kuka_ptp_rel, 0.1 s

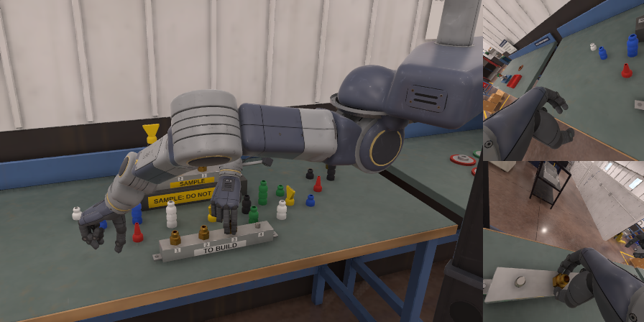R joints -11 62 -60 32 89 -79 -93, 481 115 909, -1 2 -100, -57 82 2, 26, tips 15 25 124, 24 66 125, 7 66 126, -10 40 66, -22 39 59. L joints 68 99 -124 83 69 -29 56, 538 461 993, 0 0 -100, -94 -34 0, 38, tips 15 -20 124, 23 -74 125, 6 -73 125, -10 -40 66, -21 -39 60. Torso joints 686. Base. Camera -221 866 1555, 61 -68 -40, -74 -67 2

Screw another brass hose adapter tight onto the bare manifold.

R: PTP_REL {A1 1.54, A2 -1.09, A3 -0.11, A4 2.87, A5 -0.87, A6 1.67, A7 3.52}
R: GRIP(22.2)
R: SET_index({index_x -0.5, index_y 1.1, index_z 0.1})
R: SET_middle({middle_x 0.3, middle_y 1.0, middle_z -0.2})
L: PTP_REL {A1 -0.02, A2 0.02, A3 0.01, A4 0.04, A5 -0.05, A6 -0.05, A7 0.07}
L: GRIP(38.8)
